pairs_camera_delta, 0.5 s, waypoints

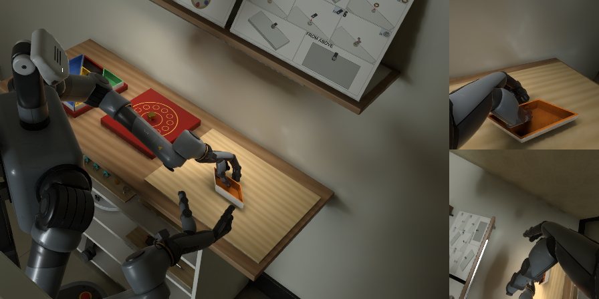R -43 127 1292, 13 -77 62, 91 34 24, 96, tips 17 -13 122, 29 106 123, 6 107 125, -18 107 121. L 24 103 1860, 31 88 37, -63 48 -61, 20, tips 17 -29 123, 25 -65 125, 6 -65 124, -13 -40 66. Base. Camera 1399, 12 -71 -69

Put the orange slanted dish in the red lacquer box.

R: position x=+0 y=+0 z=+0 | L: position x=+0 y=+2 z=+1 rotation rx=-0.2 ry=+0.0 rz=-0.1 grip=-20 thumb thumb_x=+0 thumb_y=-8 thumb_z=+1 index index_x=-2 index_y=+13 index_z=+0 middle middle_x=+0 middle_y=+11 middle_z=+1 ring ring_x=+0 ring_y=+0 ring_z=+1 | base forward=+0 left=+0 turn_left=+0.1
